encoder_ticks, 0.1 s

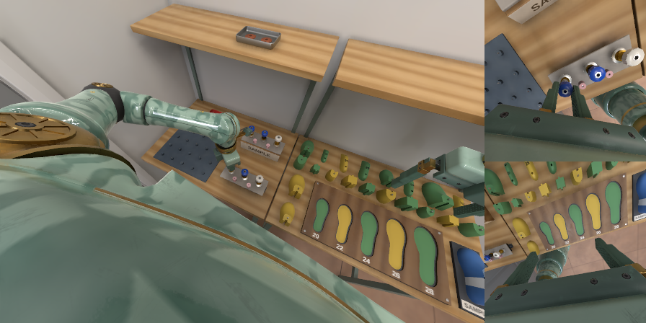R joints 98 55 -93 117 127 -108 96, 405 -242 292, 0 0 -100, 0 -100 0, 110. L joints 51 58 -80 122 84 -93 60, 330 241 88, 3 -2 -100, -56 -83 0, 25. Torso joints 435. Base. Head 32 59. Camera 94 36 631, 43 27 -86, 54 -84 0
3159,2676,986,3377,3494,816,3142,110,2626,2702,1133,3434,2999,988,2725,25,435,0,0,2048,2417,2722

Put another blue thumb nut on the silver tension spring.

3159,2676,986,3377,3493,816,3142,110,2628,2705,1135,3438,3002,986,2727,17,435,0,0,2048,2417,2722
